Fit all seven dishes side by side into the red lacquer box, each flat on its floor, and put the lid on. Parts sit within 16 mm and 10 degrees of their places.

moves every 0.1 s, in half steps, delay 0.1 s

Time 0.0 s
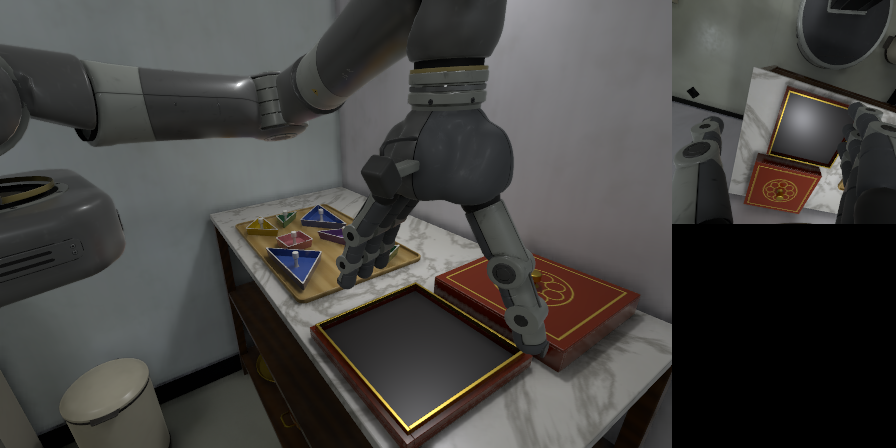C523 R522550323500600500428500570152t500408676i530590678m500590678r470590678e473509404

hold
Ri500503499r500503499
Ri500513494r500513494
Ri500520490r500520490
Ri500528482r500528482
Ri500522485r500522485
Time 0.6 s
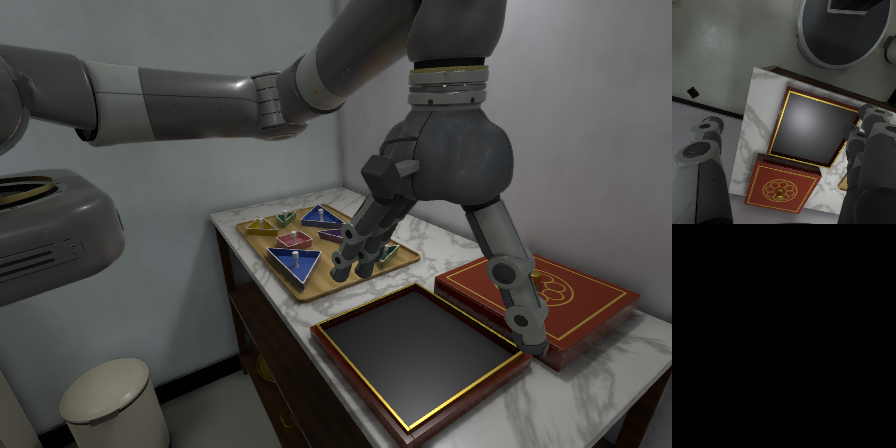C523 R522550323500600500428500570152t500408676i530605672m500590678r470605672e473509404

Ri500515489r500515489
Ri500508494r500508494
hold
Rt500501500m500499500
R499500502t500509500m500491500
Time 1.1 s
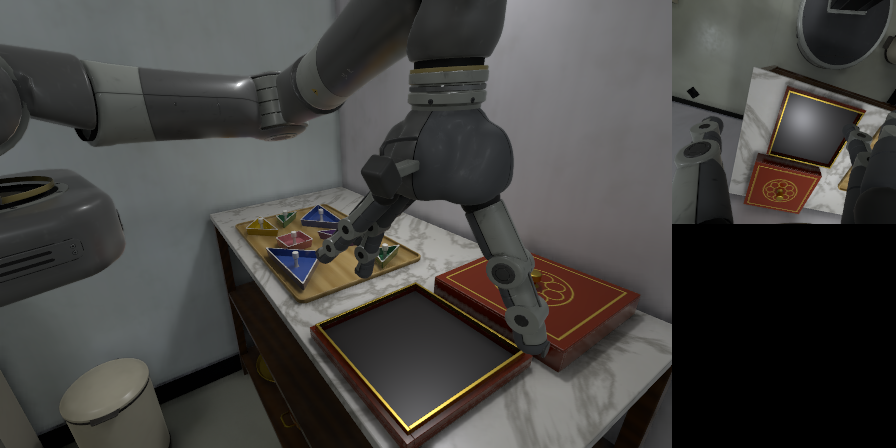C523 R522550323500600500428500570152t500407676i530624658m500590678r470624658e473509404

R498500506500498500500t500512500m500488500
R496502515500492500500t500511500m500489500
R494506529499486502500t500509499m500490499
R490510549498480501500t500508499m500489499
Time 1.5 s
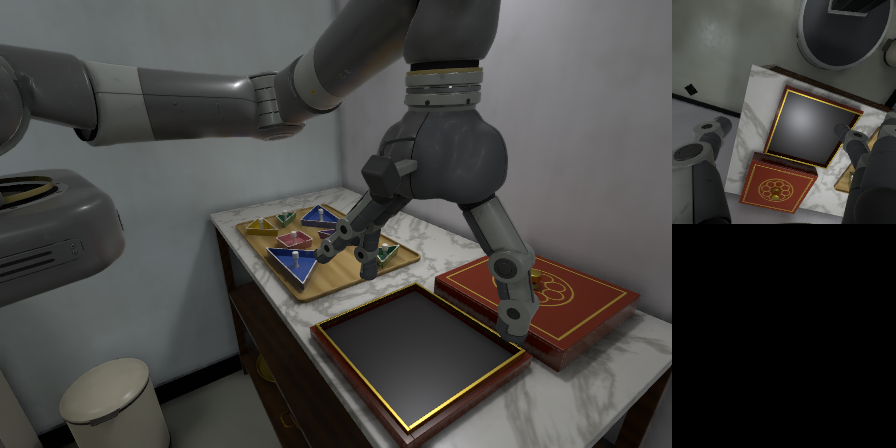C523 R522550326500600500425500567135t500419676i530623658m500577679r470623658e471509405

R485512567498472501500t500507500m500489500
R482514578498466501500t500507500m500488500
R481516582498464501500t500507500m500488500
R481518584497464503500t500508500m500488500
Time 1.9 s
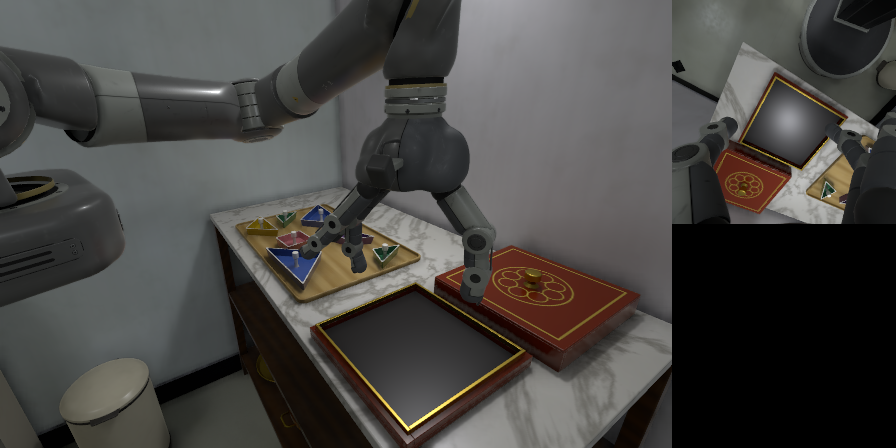C523 R519553341499600498412500548113t500427676i530623658m500564678r470623658e460511414

R482516586499464504500t500508500m500488500
R483516584499464502500t500508500m500488500
R483516584498464501500t500509500m500488500
R481516584498464501500t500509500m500488500e429520524
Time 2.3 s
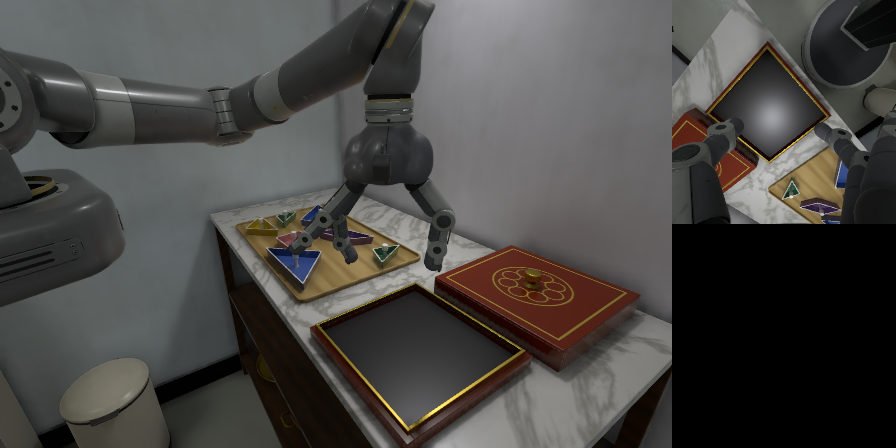C523 R515557360499600495402500521090t500436676i530623658m500549678r470623658e444513423

R481516584498464501500t500510500m500488500
R483516584498464501500t500510500m500488500
R483516584498464501500t500510500m500488500
R481516584498464499500t500511500m500489500
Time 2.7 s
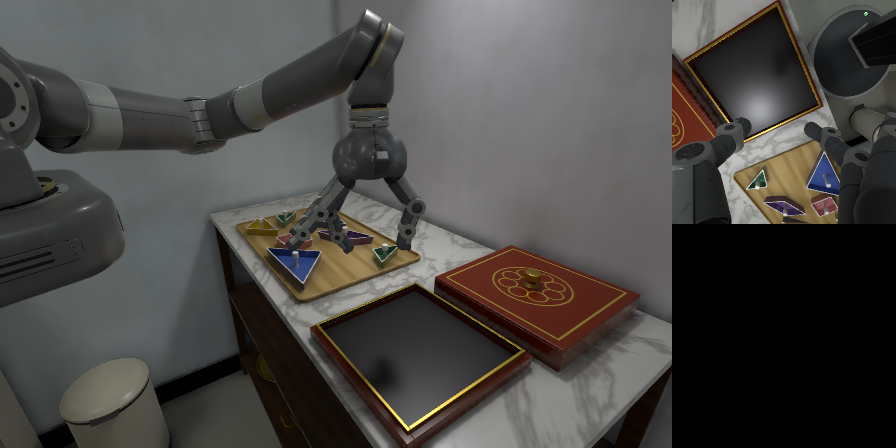C523 R511561379499600492400499493066t500446676i530623658m500536678r470623658e428517428

R481516584498464499500t500511500m500495500
R481516584498464499500t500512500m500496500
R483516584498464499500t500512500e448518500
R483516584498464499500t500513499m500498500e453520497
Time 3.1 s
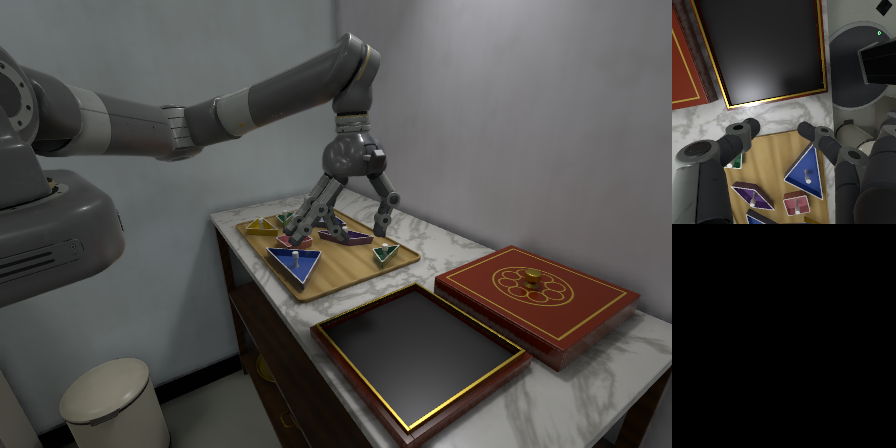C523 R506564398502599490406499465046t500458676i530623658m500528678r470623658e414520429

R481516584498464499500t500505500e457516496
R481516584498464499500t500507498i500499500m500488497r500499500e457516496
R481516584498464499500t500504500i500501499m500499500r500501499e458496501
R481516584499464498500t500505500i500502498m500501500r500502498e462486502
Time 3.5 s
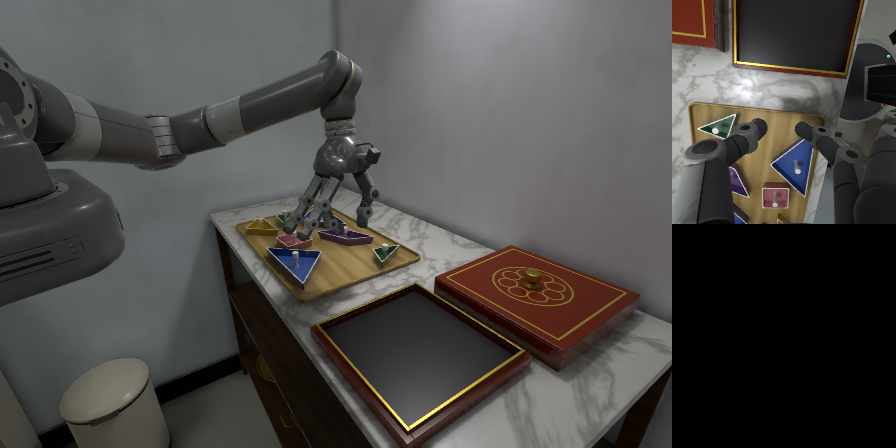C523 R502568417506599488420498441031t500467676i530621660m500522677r470621660e404525429

R481514584499464498500t500501500m500503501
R481516584499464498500t500503500i500505496m500503501r500505496e467492499
R481518584499464498500e466482501
R481516582499464498500i500503497r500503497e473492499
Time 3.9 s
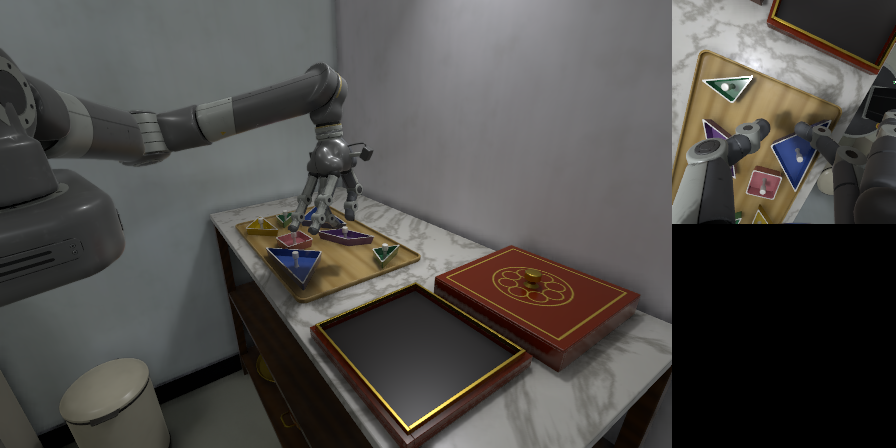C523 R498572436510599489440497420031t500470676i530623658m500525678r470623658e396522429

R481514582501464496500i500501499m500501500r500501499e485510496
R481516582501464496500
R481516584499464498500e487490501
R481516582499464498500e489478503
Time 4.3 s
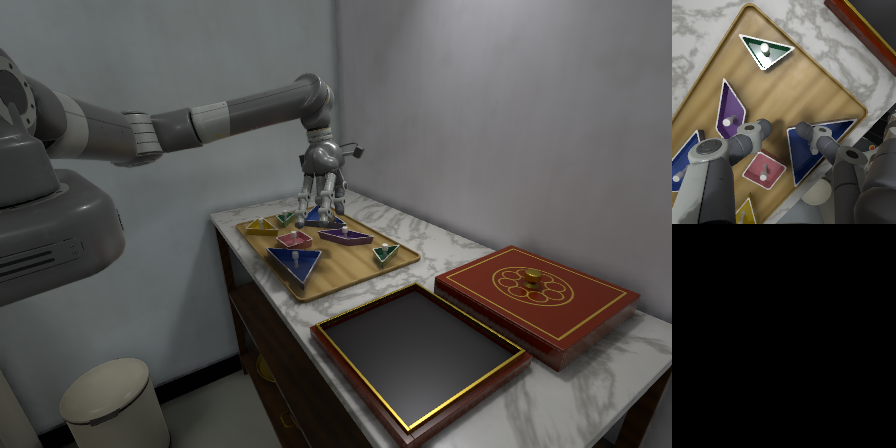C523 R494576455515598491464497407030t500472676i530625656m500526678r470625656e392522428

R483516583501464496500
R481516582501464496500
R481516582501464496500
R483516583503464497500
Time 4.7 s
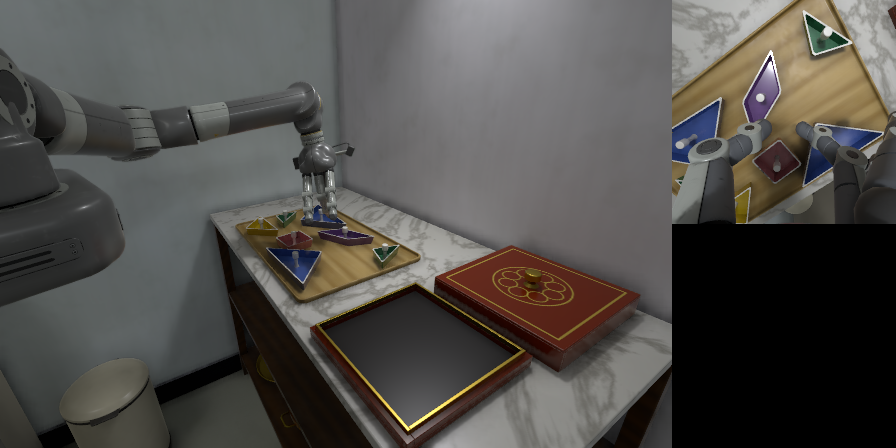C523 R490579474519598495492497400031t500472676i530625657m500526678r470625657e391519429

R484518581503464497500e512506501
R483518583501464496500e516508500
R481518582501462496500e520504502
R484516581503462497500e524500503
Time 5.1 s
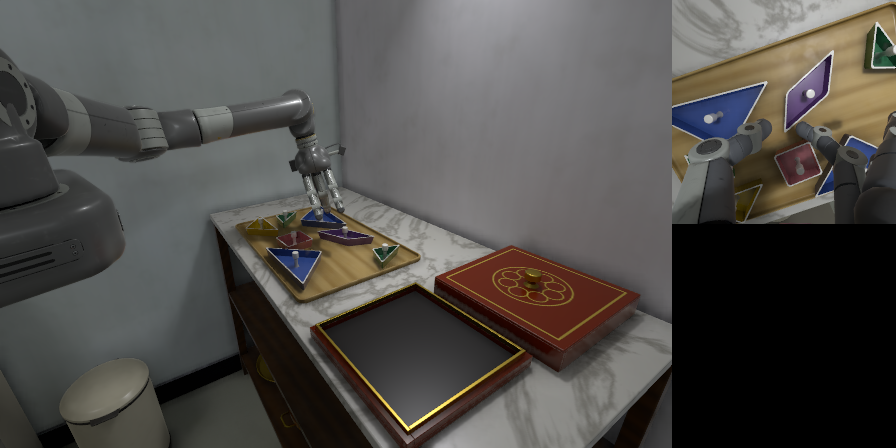C523 R486583493522598501520496402031t500472676i530625657m500526678r470625657e394520429

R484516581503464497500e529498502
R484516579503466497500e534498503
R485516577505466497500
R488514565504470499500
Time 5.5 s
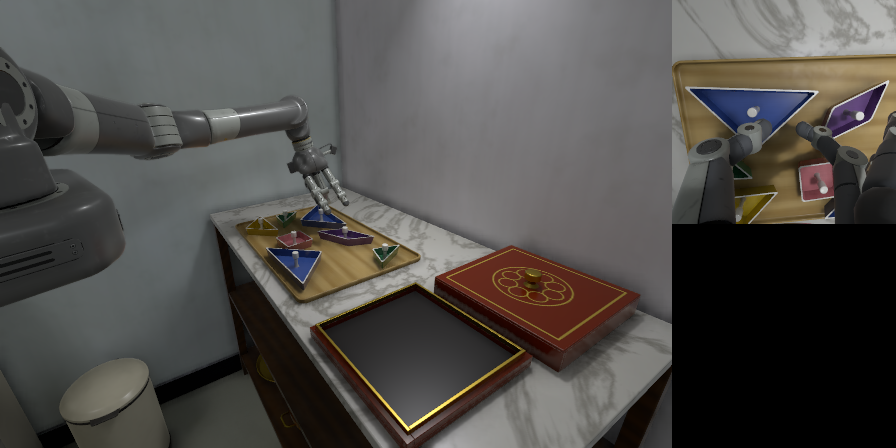C523 R482587512523597508546496411031t500472676i530625657m500526678r470625657e402519430

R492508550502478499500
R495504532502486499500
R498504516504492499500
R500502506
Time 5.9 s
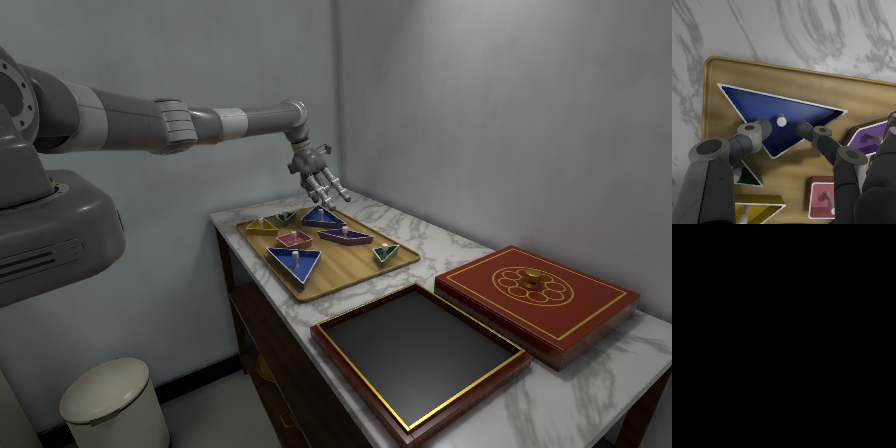C523 R480588522523597512559496419031t500472676i530625657m500526678r470625657e410517430

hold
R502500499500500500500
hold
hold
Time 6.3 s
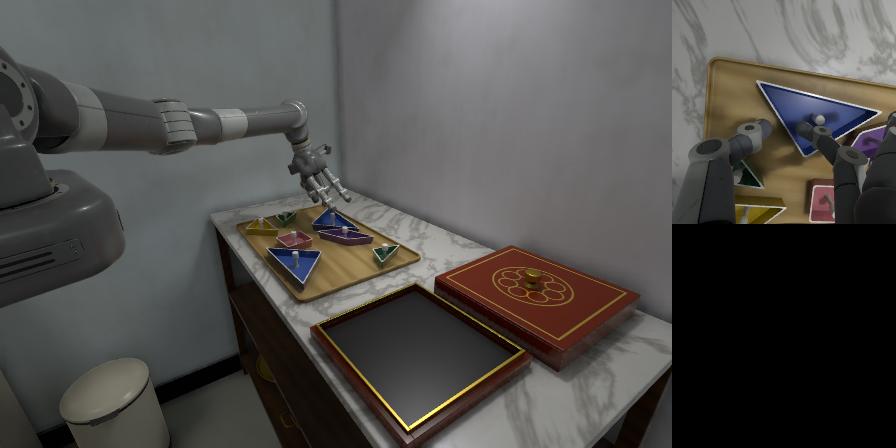C523 R480589522523597513560497420031t500472676i530625657m500526678r470625657e410517430

hold
R502498499500502500500
R503498497500504500500
R509500490500510500500
R515500483500516500500
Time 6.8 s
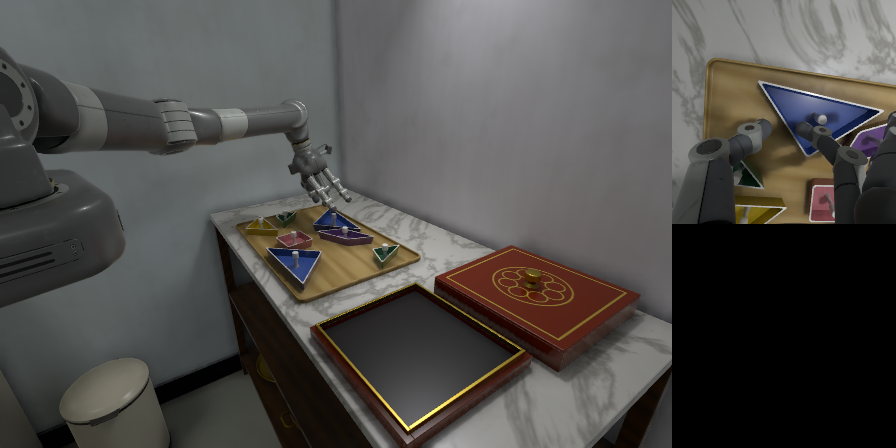C523 R481588522523597513558497419031t500472676i530625657m500526678r470625657e410517430

R523498477500524500500
R528498473500530500500
R530500469500532500500
R529500471500532500500e513510497
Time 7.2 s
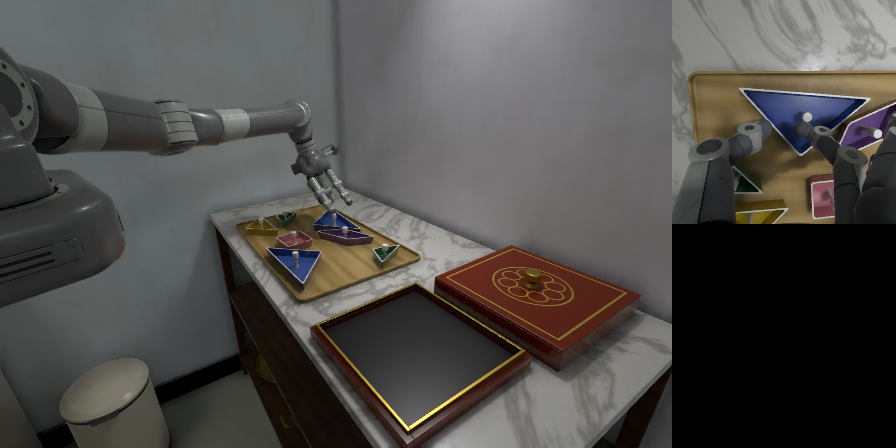C523 R485588517525597509543497410031t500472676i530625657m500526678r470625657e411518430

R524498475500526500500e515510498
R519500483500518500500
R511500489500512500500
R505500495
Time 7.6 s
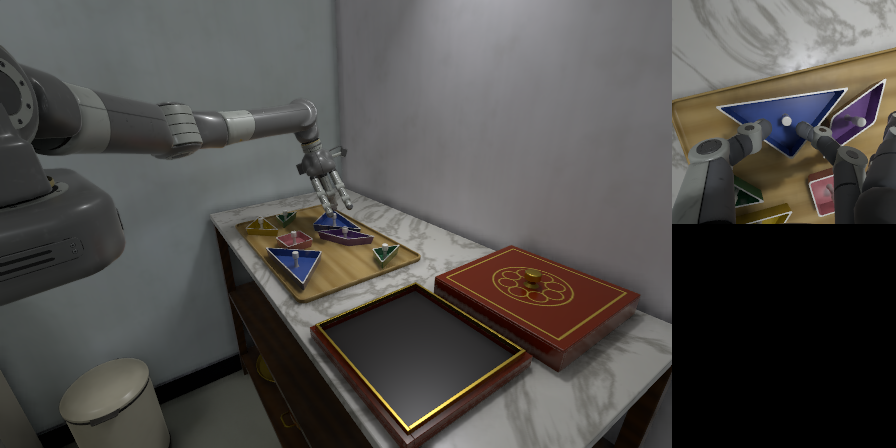C523 R491588511526597504524498403031t500472676i530625657m500526678r470625657e413519430

R501498498498502499500
hold
R500500500
hold
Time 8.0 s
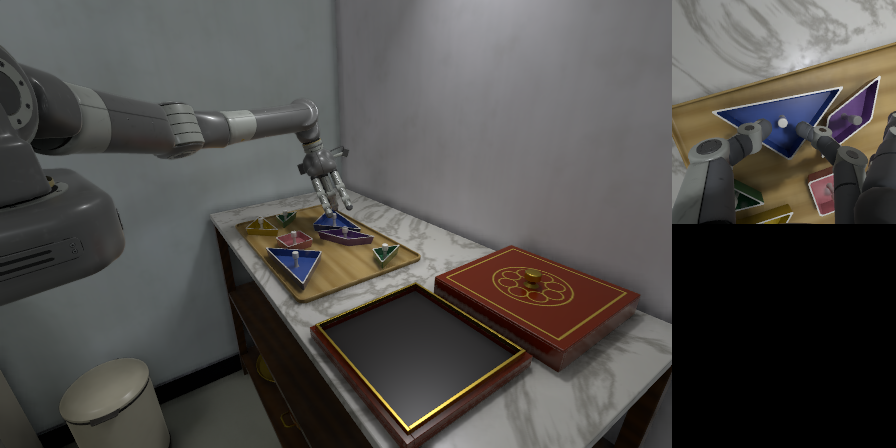C523 R491588511526597503521497402031t500472676i530625657m500526678r470625657e414519430

R500502500
R500510500
R500520500
R500528500
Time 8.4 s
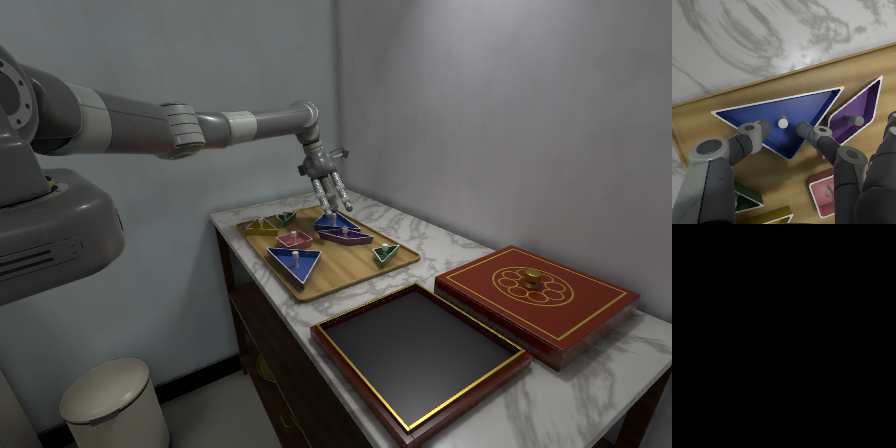C523 R491590511526597502522497402031t500472676i530625657m500526678r470625657e414519430

R501530498502500501500
R501526498
R500518500t500504500m500495500
R500510500
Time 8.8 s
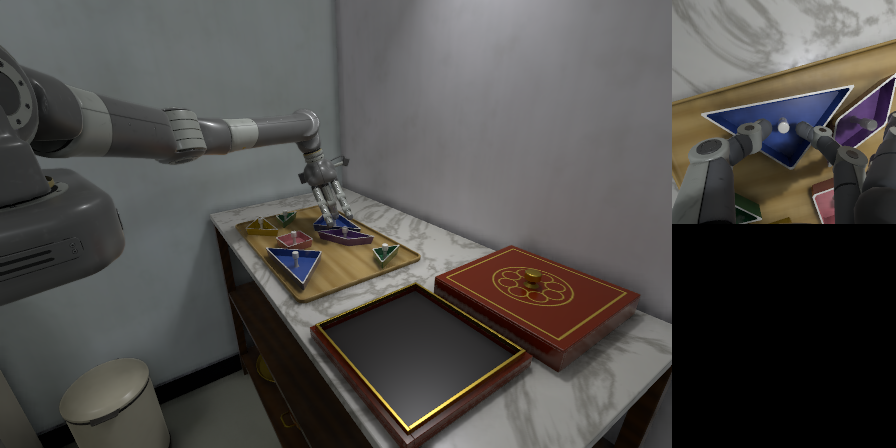C523 R491596511526597503522497402030t500472676i530625657m500526678r470625657e415522429

R500506500t500504500m500495500
Rt500504500m500495500
Rt500504500m500495500
Rt500504500m500495500
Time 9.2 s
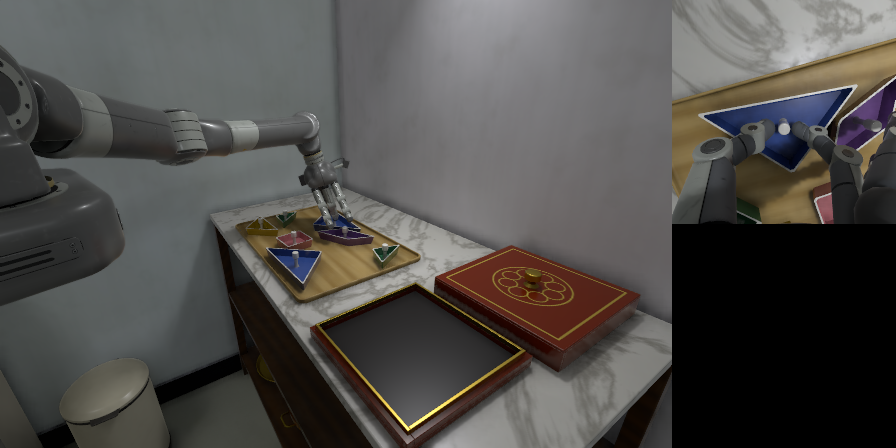C523 R491597511526597503522497402020t500477676i530625657m500520678r470625657e415522429

Rt500504500m500495500
Rt500504500m500494500
Rt500504500m500499499
R500498500t500502499i500499501m500496498r500499501
R500492500t500505498i500495504m500490496r500495504
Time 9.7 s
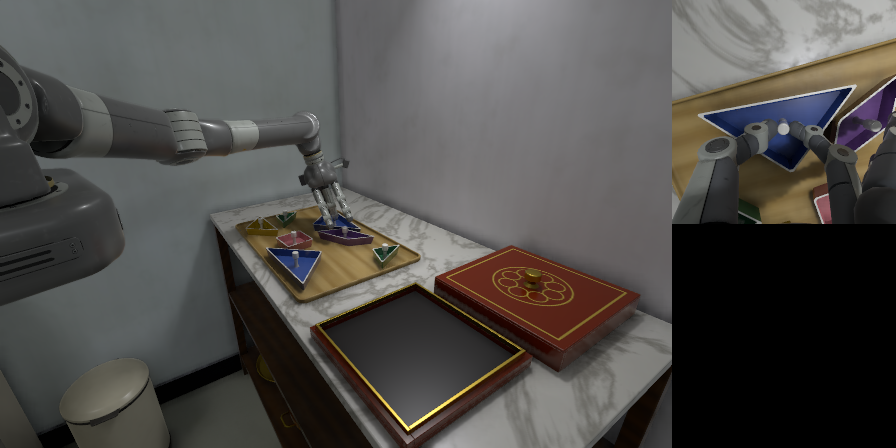C523 R491597511526597503522497402012t500480676i530625657m500516679r470625657e415522429

R501484498t500508497i500493506m500484494r500493506
R501464498t500508497i500493506r500493506
R502444494t500510496i500492506m500485494r500492506
R507438483i500492506r500492506e479484507
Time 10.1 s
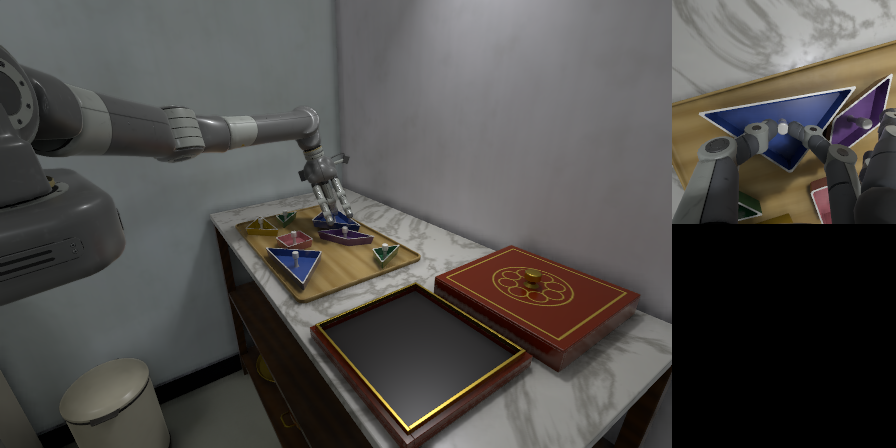C523 R491592510526597503522498402010t500481676i530618662m500514678r470618662e414521429

R514446466i500492506r500492506
R524468444500498500500i500492505r500492505
R531484426i500492505r500492505
R538494409498498499500i500492505r500492505e466516497
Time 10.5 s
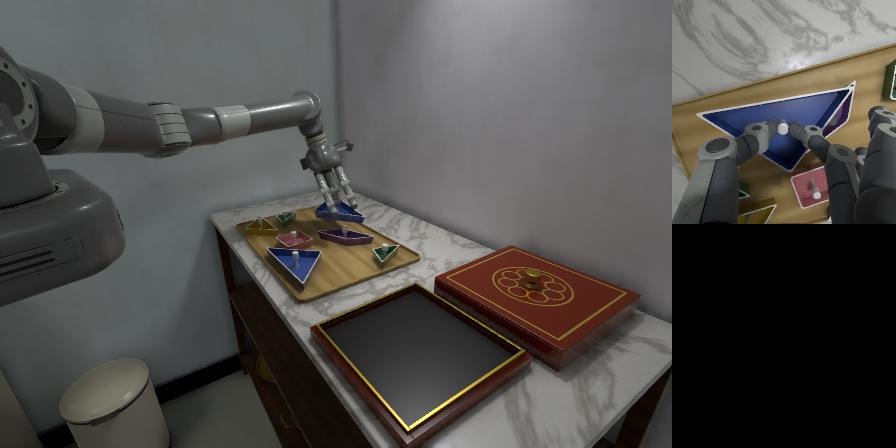C523 R495583501526597504523498403010t500481675i530608669m500514678r470608669e407519430

R540496401498498499500i500492505r500492505
R543500398498498499500
R541498399e488504499
R541498397498498501500e496504499
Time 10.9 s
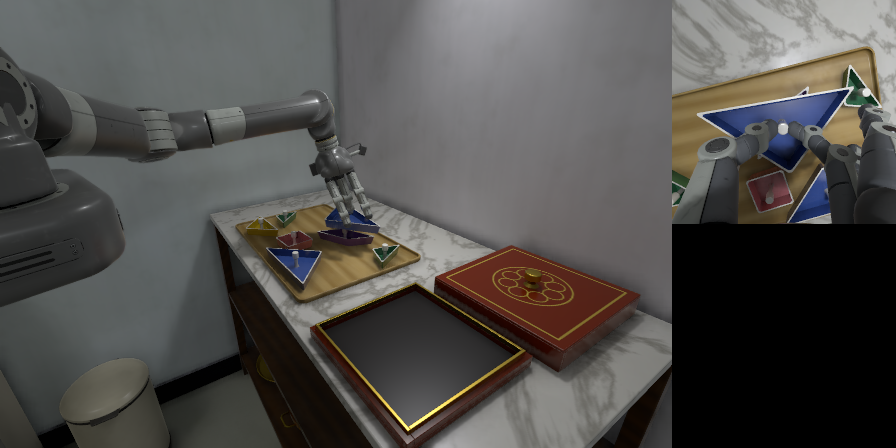C523 R504582479526597505525498403010t500481675i530600675m500514678r470600675e399521430

R543498400e502502499
R543498400498498499500
R543498400
R541498399e520492503
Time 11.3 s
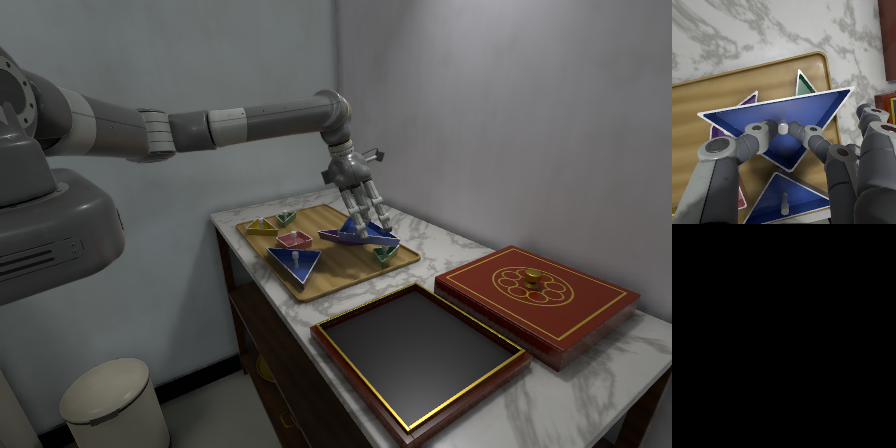C523 R513582456526597505527498404010t500481675i530599675m500514678r470599675e399521429

R541498399498498499500e529498502
R541498399e531494502
R543498400500498500500e539490503
R542498402e548490501
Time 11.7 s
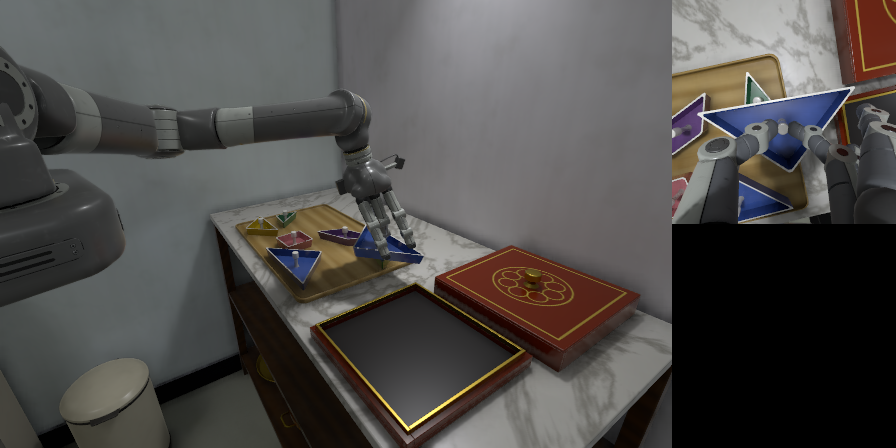C523 R522582434526597505528497404010t500481675i530599675m500514678r470599675e405520430

R541498399498498499500e550490499
R541498399e552488498
R541498399e562488494
R543498400500498500500e567488492
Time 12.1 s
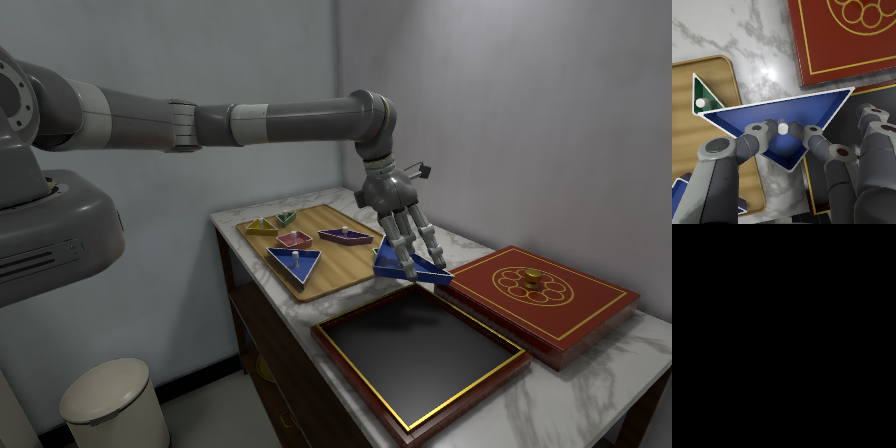C523 R532582411525597505529497404010t500481675i530599675m500514678r470599675e416517430

R541498399e570488488
R540498403e571490485
R536498410498498499500e567492482
R529500427
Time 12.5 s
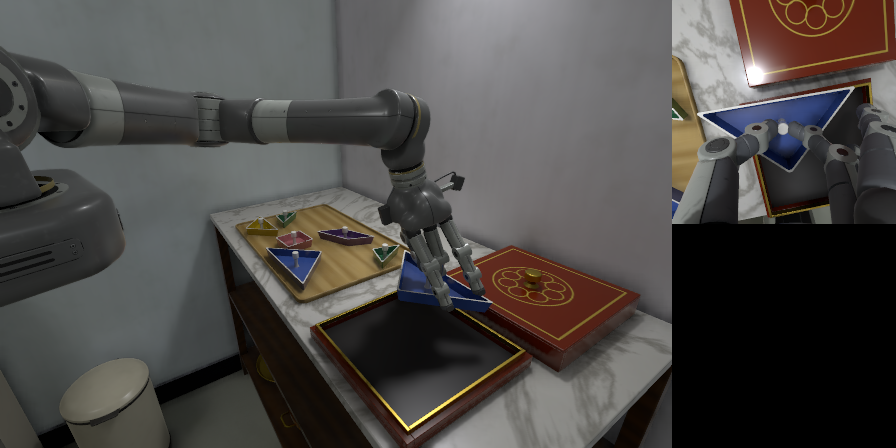C523 R541582389525597506531498405010t500481675i530599675m500514678r470599675e432514427

R521504446
R513514468
R506520485
R502518494500500500500
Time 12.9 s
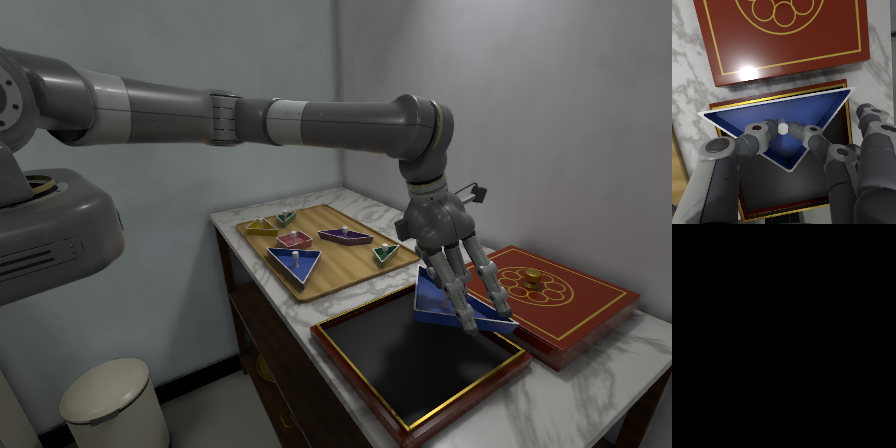C523 R545585379525597506532497405010t500481675i530599675m500514678r470599675e441514424

R501512498
hold
hold
hold
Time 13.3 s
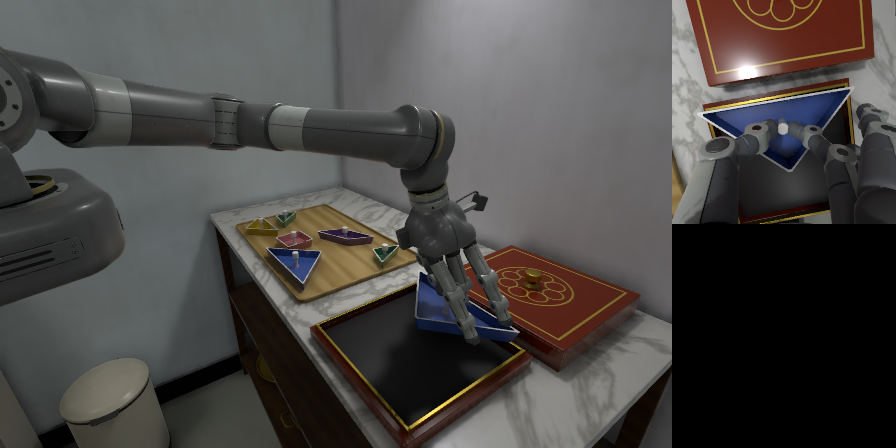C523 R545587378525597506532497405010t500481675i530599675m500514678r470599675e442515423

hold
R498500499499498498500
R496502499
R496508499499498498500
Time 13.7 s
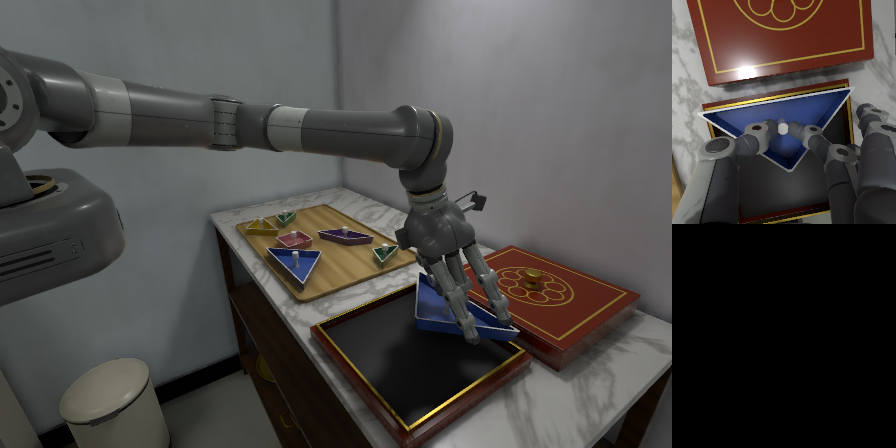C523 R545588378526596505532496405010t500481675i530599675m500514678r470599675e442516423

R500514500499498498500e492520500
R500520500e492526498
R499522502e497520497
R500522500
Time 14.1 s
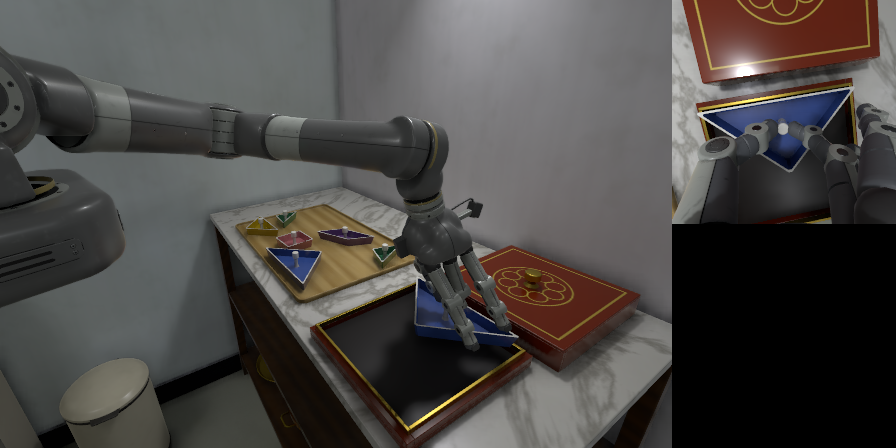C523 R545591378527596505533495406010t500481675i530599675m500514678r470599675e440520423

R498520499t500507497m500489496
R498512499t500502499m500496499
R500504500t500499500m500501500
R500500500t500498500m500502500
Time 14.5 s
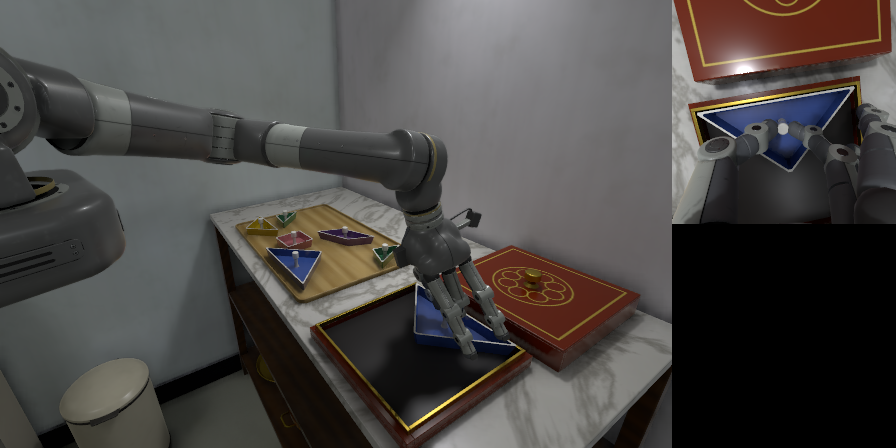C523 R545595378527596505533495406011t500480676i530599675m500515678r470599675e440522423

Rt500497500m500503500
Rt500496500m500504500
Rt500491500i500512492m500510500r500512492
Rt500494500i500519488r500519488
Ri500519487m500506500r500519487
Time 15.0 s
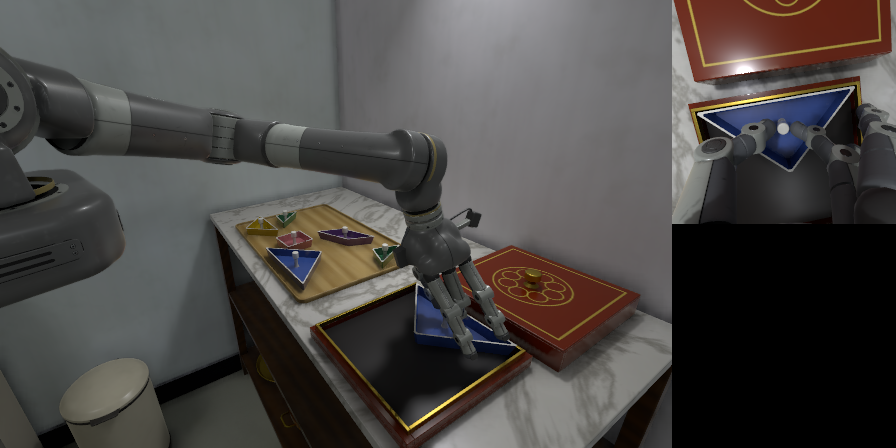C523 R545595378527596505533495406021t500476676i530601674m500520678r470601674e440522423

Ri500514490r500514490
hold
R500494500i500508493r500508493
R500486500i500505496r500505496
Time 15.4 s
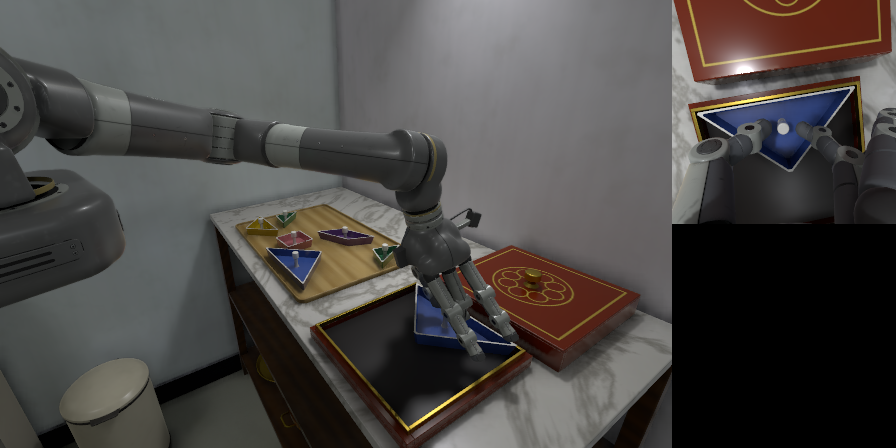C523 R545595378527596505533495406030t500472676i530619662m500526679r470619662e440522423

R498472501i500505496r500505496
R495464505500498500500i500502498r500502498
R484472512499492502500
R473484523499488504500i500501499r500501499e478486511
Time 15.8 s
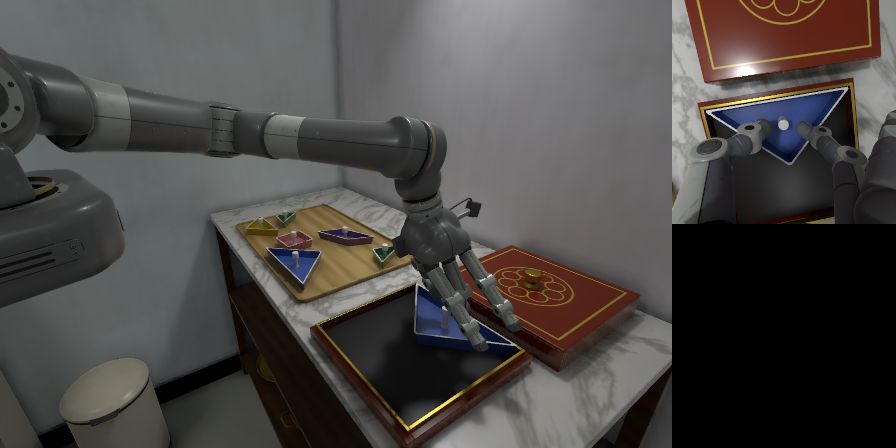C523 R544590379527596505534495406030t500472676i530624658m500526679r470624658e439518424

R456492538496482505500i500503497r500503497e460486516
R440498550496474505500r500503497e447484518
R429500559498468508500i500503497e438480520
R424500564495468509500i500503497r500503497e433480518
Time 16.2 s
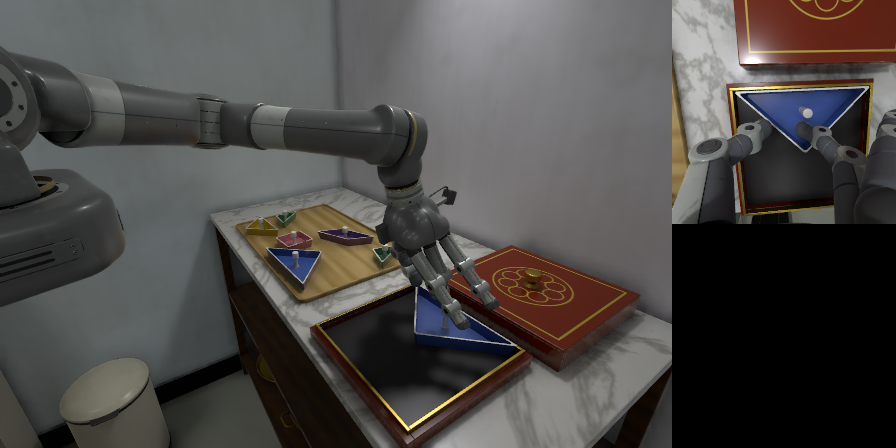C523 R535588387523597507547495412030t500472676i530623659m500526679r470623659e431515427

R423500566495468509500e427478517
R423500568496466507500e428476513
R421500565496466507500e427480509
R423500566493468509500e428484505
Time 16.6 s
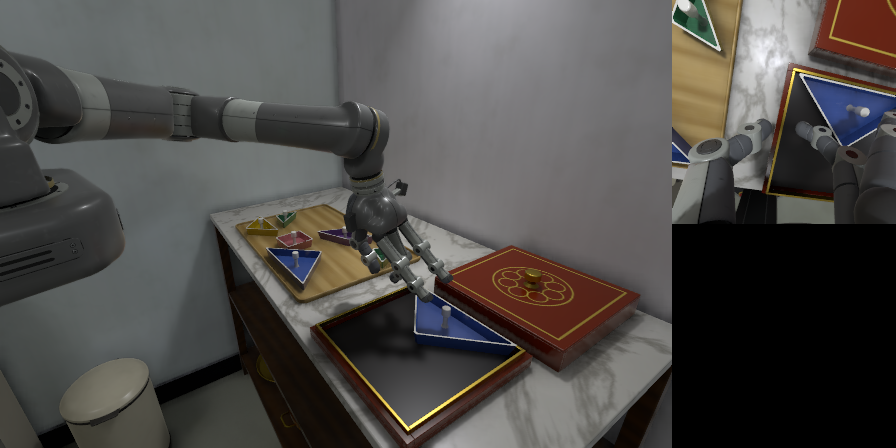C523 R517588402516598509568495427030t500472676i530622659m500526679r470622659e414510431

R423500568493468509500e427480502
R423500568494466507500e428482498
R423498566495466505500e429482495
R423500566494468507500e429482493
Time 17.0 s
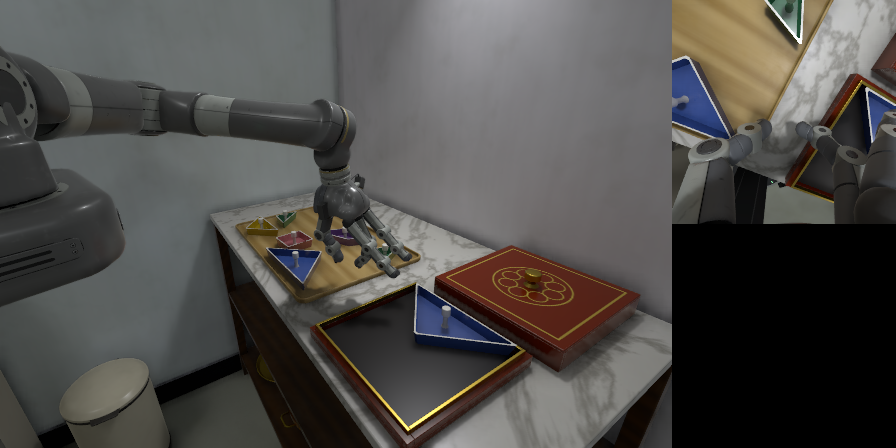C523 R500588417510599507585496448030t500472676i530622659m500526679r470622659e397507432

R421502567492468506500e430486489
R421502565493466504500e433492485
R426502564493468504500
R434502558493472504500
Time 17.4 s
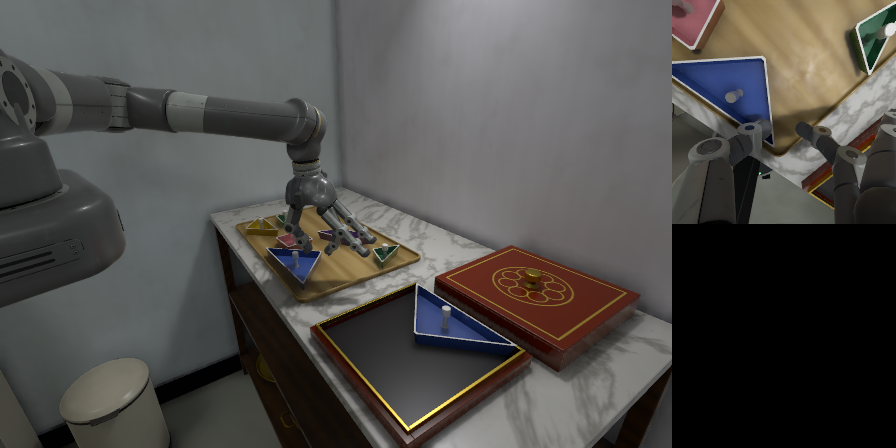C523 R482588432505600504596496471030t500472676i530622659m500526679r470622659e381505429

R445504547495476503500
R460502532498482501500e470498489
R478500521498490501500e485506494
R491500510e496500499
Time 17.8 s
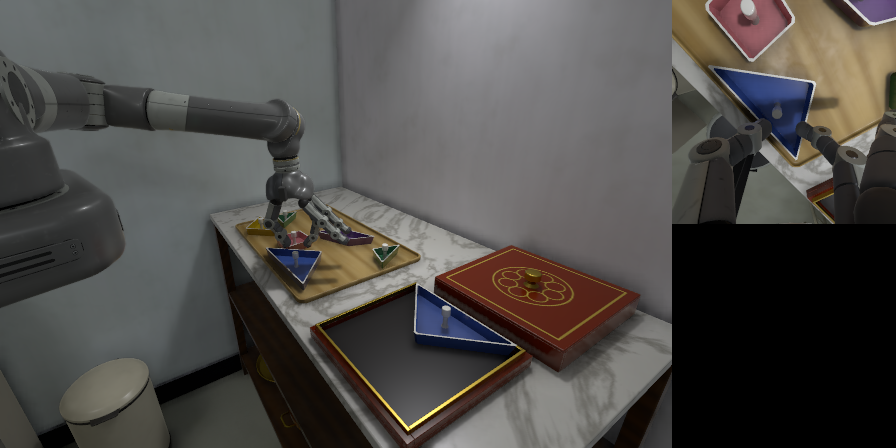C523 R469588442503600500599497490030t500472676i530622659m500526679r470622659e371503426

R497502503e502500501
hold
hold
hold
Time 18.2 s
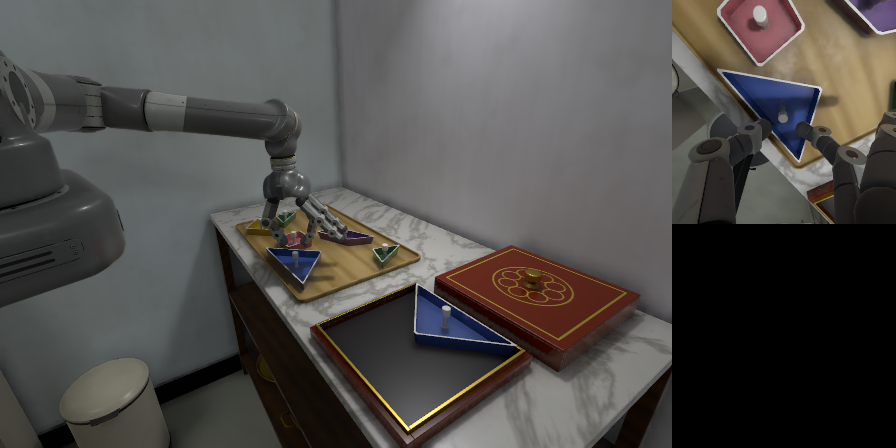C523 R468588444503600499600497491030t500472676i530622659m500526679r470622659e370504426

R501510498
R501520498
R500528500
R502532501
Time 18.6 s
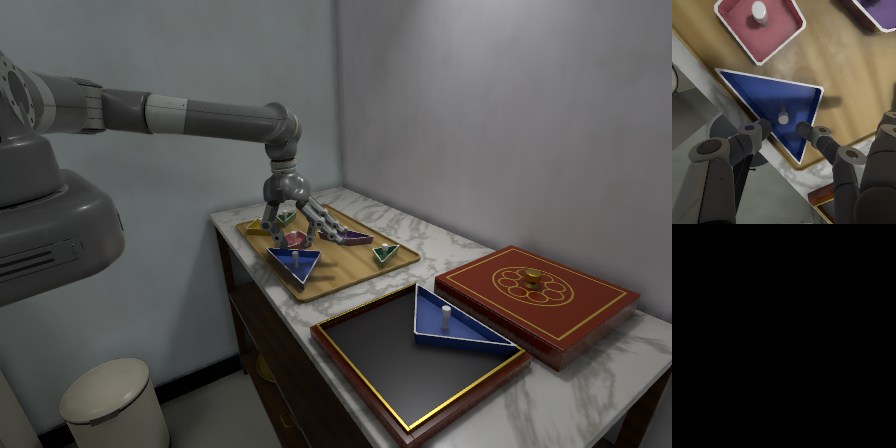C523 R468591443503600499600497491030t500472676i530622659m500526679r470622659e371505426

R501526498
R501518498502498501500t500504500i500502498m500495499r500503498
R500510500t500505500m500494499
R500504500m500494500
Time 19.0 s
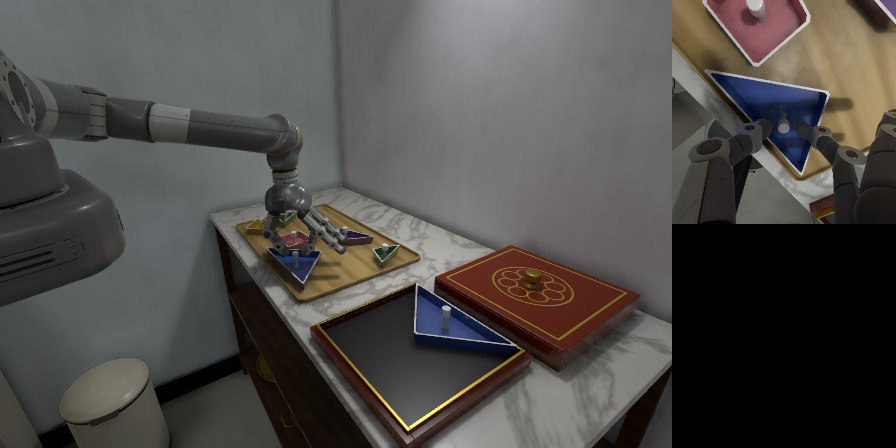C523 R468597443502600500600498492029t500472676i530622659m500525678r470623659e371508426

Rt500505500i500503497m500495500
Rt500505500m500496500
Rm500495500
Rt500504500m500495500
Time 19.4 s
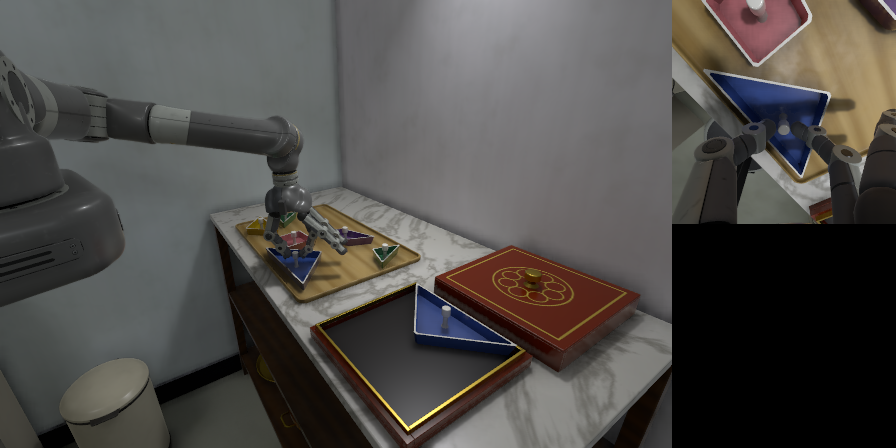C523 R468597443502600500600498492017t500478676i530621660m500518678r470624657e371509426

Rt500504500m500495500
Rt500501500m500497499
Rt500505498i500502498m500492496r500496503
R500496500t500508497i500498502m500487494r500493506
R501486498t500509496i500494505m500486494r500493506
R502464499500502500500t500510496i500492506m500486494r500492506
